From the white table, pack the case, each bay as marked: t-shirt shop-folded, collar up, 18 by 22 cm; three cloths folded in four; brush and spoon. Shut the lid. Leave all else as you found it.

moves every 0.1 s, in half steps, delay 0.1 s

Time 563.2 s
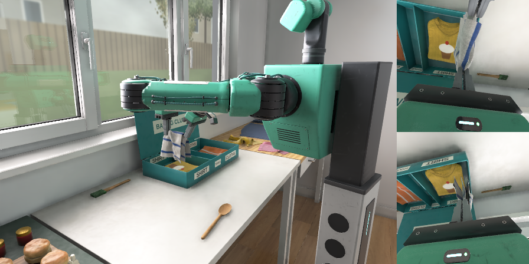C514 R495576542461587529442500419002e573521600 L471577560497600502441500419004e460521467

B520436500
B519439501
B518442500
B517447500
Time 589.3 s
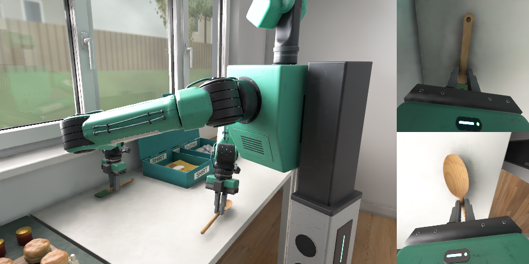C514 R521628464488597479587500450010e546549563 L411630521494600504581507442021e421545431

R504470508500506500500 L517478490498504499500
R505468511500508500500 L521474488
R504466518500510500500 L522470487500504500500
R506462522500510500500 L525466486
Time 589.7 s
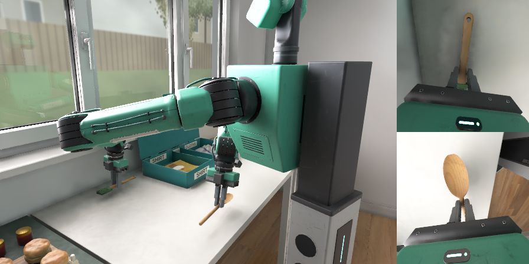C514 R522621467486597480584500445010e547546566 L415625519495600504580506440021e420543428

R506462526500510500500 L528462488498504499500
R506462532500512500500 L528460488498504499500
R508464536500512500500 L527462490498506499500e498482493
R509470539500514500500 L529464491498506499500
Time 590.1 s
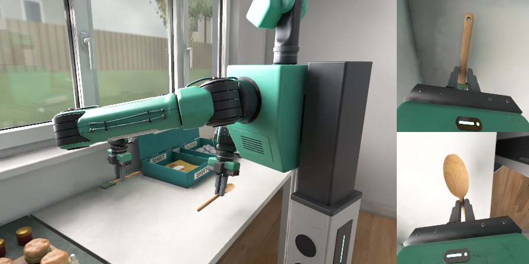C514 R523613473485597481579500438010e552541572 L420617517496600503577505437021e420540425

R510474544500520500500 L530464497498512499500
R511478550500524500500 L530466502498518499500
R512480558500526500500 L535464510498520499500
R512480565500528500500e555476543 L540464520498522499500
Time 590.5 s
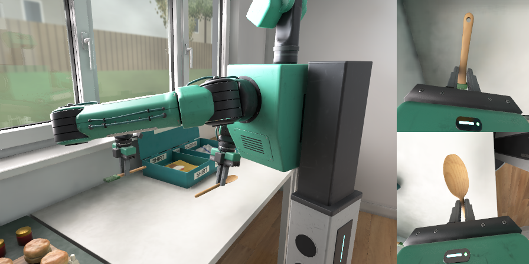C514 R524608485482597484567500426010e561538581 L426610517497600503570504428021e419537425

R515482571500530500500 L546466526498524499500
R517484575500532500500 L548468530498524499500
R520486581502532501500 L552470538498524499500e501490550
R521488583502532501500 L553474543498526499500
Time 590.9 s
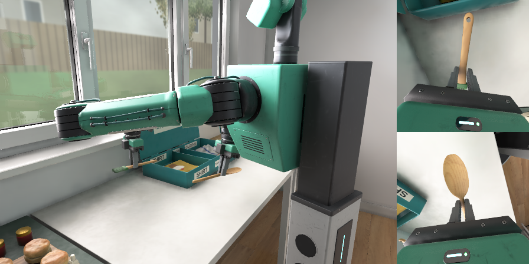C514 R527604501478597488548500412010e577533591 L436603524498600502556503417021e419535433

R525492580500532500500 L552482548498528499500
R528494577500532500500 L551488549498528499500
R529494576500530500500 L551492555498530499500
R532496575501528498500 L554496559500534500500
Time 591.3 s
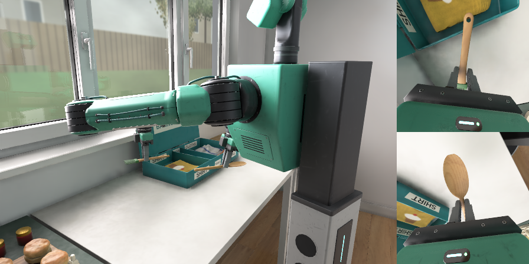C514 R533603519476597493526500403010e597531598 L447601535499600501536501407021e421536446

R535496575501526498500 L557496564500536500500e519500579
R535498575500526500500e592484513 L559496568500534500500e526500586
R536498573500526500500e591484507 L560496571500534500500e531502587
R535498570502526501500e588490502 L560496571500534500500e534504582
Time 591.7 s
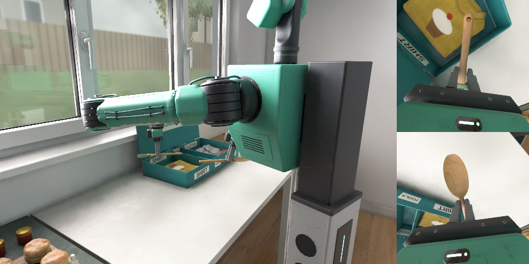C514 R539603533476597498508500400010e612529600 L458600548500600500514500401021e425536459

R533496566502526501500e584492497 L558496572500534500500e539502583
R533498564500526500500e578490495 L556498569500532500500
R532498561500526500500 L552498565501530498500
R530498557501524498500 L547498561503530500500
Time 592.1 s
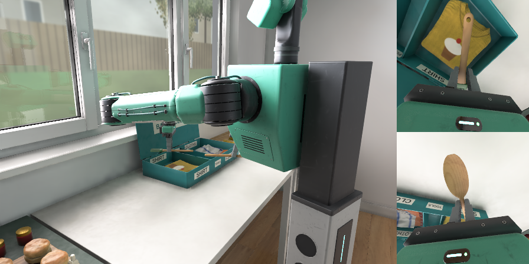C514 R547603550475597503486500401010e635527600 L471600566500600499485499401021e435536481

R528498550501520498500 L543498556502526501500
R526498546500516500500 L539500551500520500500
R527498542500512500500 L537502547500516500500
R523498539500510500500 L534506545502514501500
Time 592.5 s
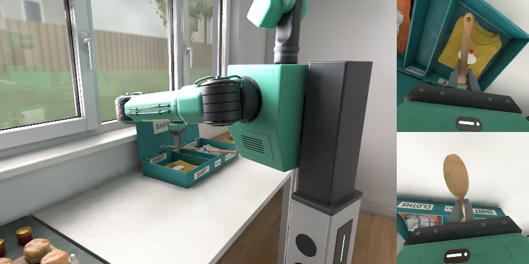C514 R553603561477597506474500404010e647526597 L480601578500600499469499405021e444537493

R522498538502510501500 L532508541503514500500e541502545
R520500534502510501500 L529508538501514498500
R519500529501510498500 L527508537500512500500
R517498527501510498500 L525510533502512501500
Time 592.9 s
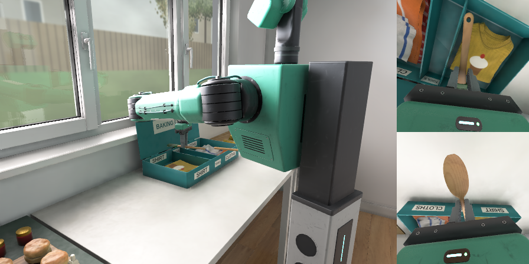C514 R558603569477597508466500406010e655526594 L487603587500600499460499408021e453538501

R516498526500510500500 L523510529502512501500
R515498523500508500500 L522510528500510500500
R515498521500506500500e518492493 L520510527500508500500
R513498519500506500500 L518508523503508500500
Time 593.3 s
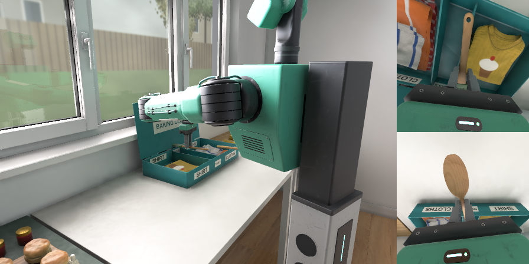C514 R561603574478597509461500408010e659525592 L491605594500600499453499412021e459539506

R513500517500508500500 L516508522503508500500
R511498515502508501500 L515508521500508500500
R509498514502506501500 L516508519500508500500
R511500513500504500500 L515506516502508501500
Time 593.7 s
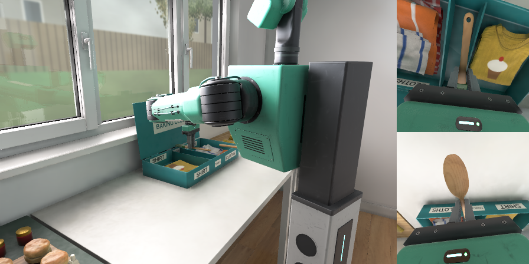C514 R564603579477597511456500410010e664525590 L495608600500600499447500415021e468541511

R511500513500504500500 L513506517502506501500
R509498511501506498500 L511506515500506500500
hold
hold
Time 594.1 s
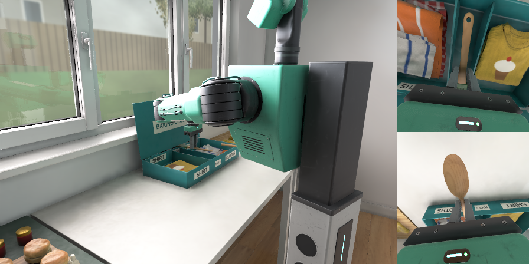C514 R566604582479597512453500412010e666525589 L498610603500600499444499417021e473542514

L498498496
L500498497
hold
hold
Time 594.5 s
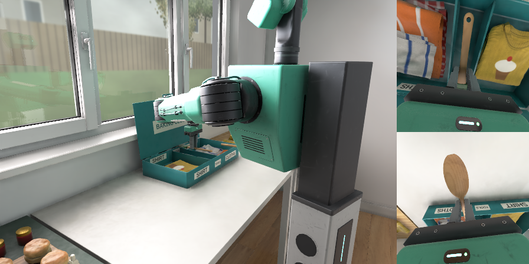C514 R565604582479597512453500412010e666525589 L498610603500600500444500417021e473542514

hold
L498496496
L496498495
hold
hold
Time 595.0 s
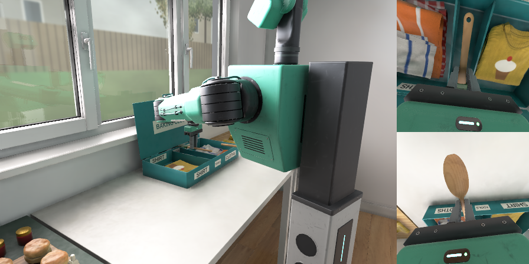C514 R566604582479597512453500412010e666525589 L498610603500600500444500417021e472542514

hold
L500504497500502500500
L501512498500504500500e512502504
L502520497502506501500e512506504
L502524497502508501500e512510501
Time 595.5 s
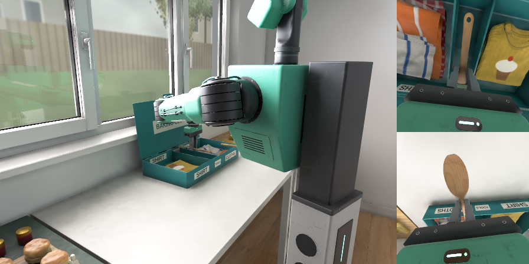C514 R566604582479597512453500412010e666525589 L498611603500600499443500418021e473543514

L501532498501506498500
L500538497501504498500
L500540497
L500538497502502501500
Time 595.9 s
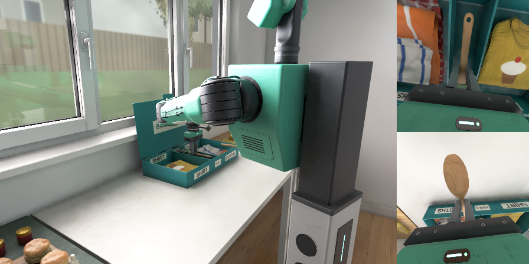C514 R566604582479597512453500412010e666524590 L498620603500600500439500421021e476547514

L501536496
L501528496
L500520497
R498498496 L500516497
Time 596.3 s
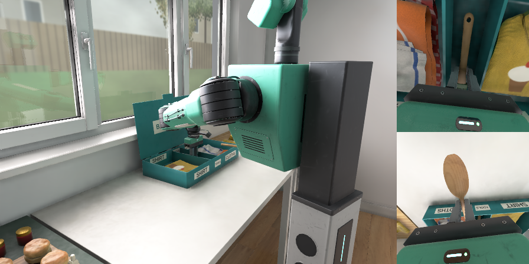C514 R566604582479597512453500412010e666524590 L498628603500600501438500421021e478551514

L500508497
hold
hold
hold
L501500496498502499500
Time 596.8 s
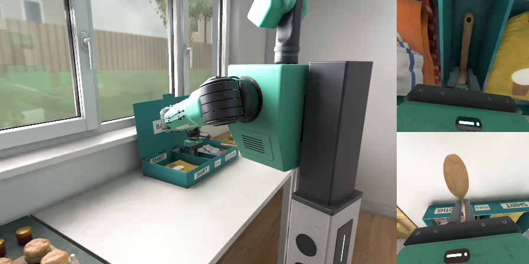C514 R565604582479597512453500412010e665524590 L498630603500600501438500421021e479552514

L501502496
L501504496
L500504497
L500504497
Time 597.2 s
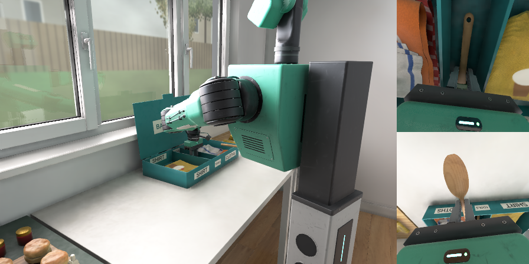C514 R565604582479597512453500412010e665524590 L498631603500600500438500422021e480553514

L501502496
L501502496
L500504497
L500506497
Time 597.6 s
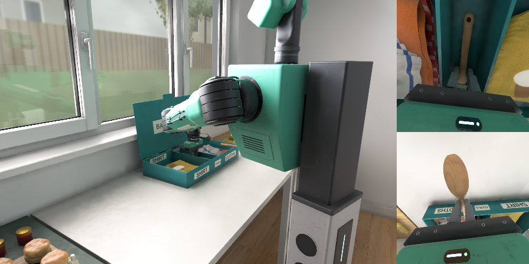C514 R565604582479597512453500412010e665524590 L498631603500600500438500422021e480553514

L500496497
hold
hold
hold
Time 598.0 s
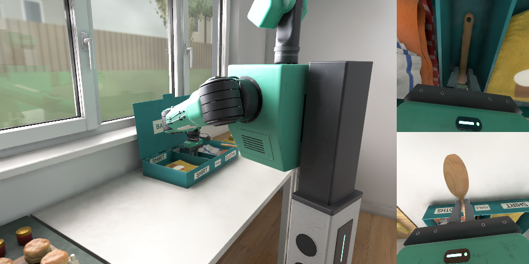C514 R565604582479597512453500412010e665524590 L498631604500600500438500422021e480553514

hold
hold
L500498497500500500510
L500498497500500500507
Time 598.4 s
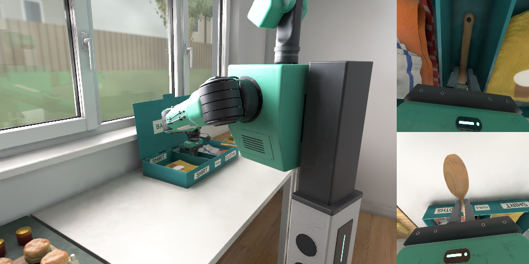C514 R565604582479597512453500412010e665524590 L498631603500600500438500422026e480553515

L501498496
hold
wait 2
L500492497
L500482497
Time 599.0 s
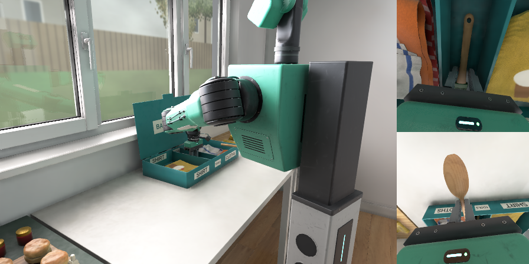C514 R565604582479597512453500412010e665524590 L498631603500600500438500422028e480553514

L500470497
L499460494
L499450494
L500440497
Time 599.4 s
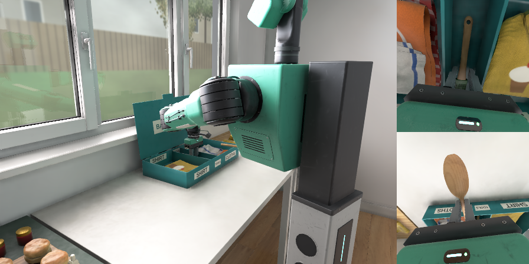C514 R565604582479597512453500412010e665524590 L498625603500600500437500422028e476549514

L500436497
L500436497
L500450497e496472505
L500474497
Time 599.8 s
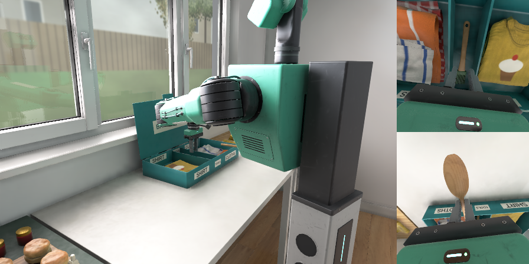C514 R565604582479597512453500412010e665524590 L498612603500600500438500422028e473543514

hold
hold
hold
L498492493
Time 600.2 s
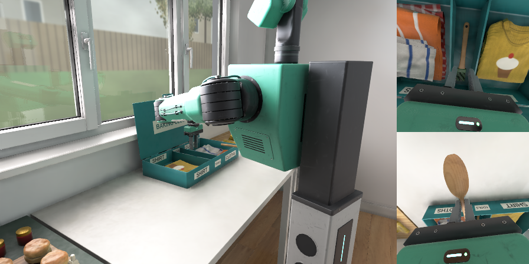C514 R565604582479597512453500412010e665524590 L498610603500600500438500422028e473542514

R500496497 L495486489500498500500
L493484485
R497496498 L493484485
R497496498 L492484484500498500500
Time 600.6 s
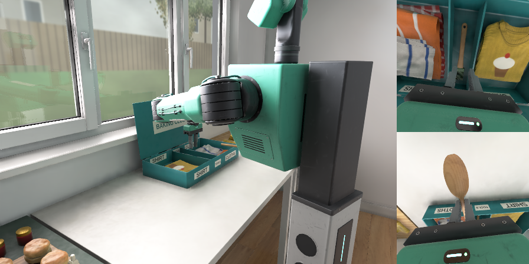C514 R565603582479597512453500412010e665524590 L497607601500600500438500421028e470541512

R497496498 L494484481
R497496498 L491484479500498500500
R494494498500502500500 L489482477
R493496500 L489480475500498500500
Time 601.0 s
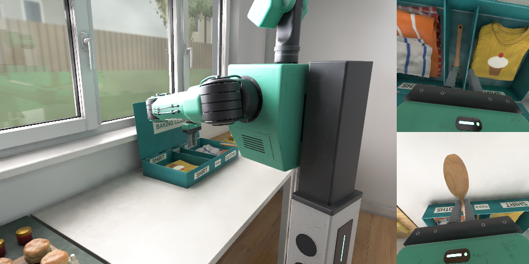C514 R564603582479597512452500412010e664524590 L495604597500600500439500421028e465540510

R491496499 L487480471500496500500
R490496500 L488480466500496500500
R488496499 L486480462e468488479
R486498499 L482480457500498500500
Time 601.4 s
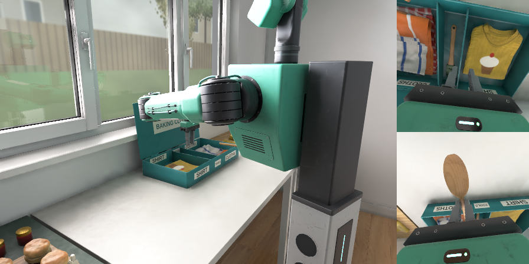C514 R562603582479597512452500412010e662524591 L492600591500600500441500419028e457538505

R483498500500502500500 L479482450
R476498502 L477482443
R468498504500502500500 L474482437
R458498507500504500500 L472482430
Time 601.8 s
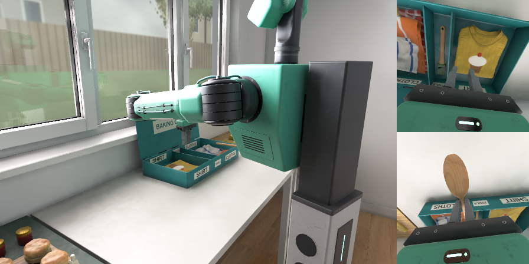C514 R557603584479597512451500413010e657524594 L487597579500600500442500419028e447536495

R448498507 L469484423e450492443
R442500508502504501500 L467484416e447490434
R441500509 L468484412e449490431
R440500511500504500500 L467486409e451492425
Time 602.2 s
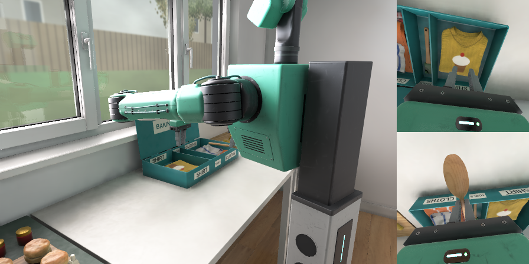C514 R545603586479597512449500414010e645525598 L481593562500600501442500419028e435534481

R442498512 L467488409
R446500513502502501500 L467488409
R451502513502502501500e442500508 L470490412
R452504515 L473490416
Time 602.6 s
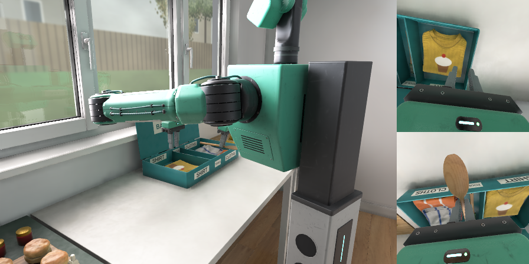C514 R533604589479597513447500415010e632525600 L474591543500600500442500419028e426533463

R452504515500502500500 L475492422
R455504514 L477492426
R457504515502502501500 L479494427
R461506513502502501500 L481494431e485490432
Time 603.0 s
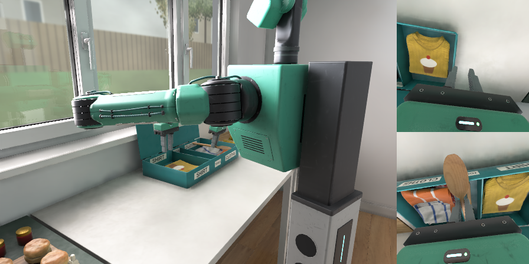C514 R522605592480597513446500416010e623526601 L468590526500600500442500419028e421532446

R463506513 L481494434e488488435
R465506514500502500500 L483494438
R469504512 L485494442
R470504510 L488494449
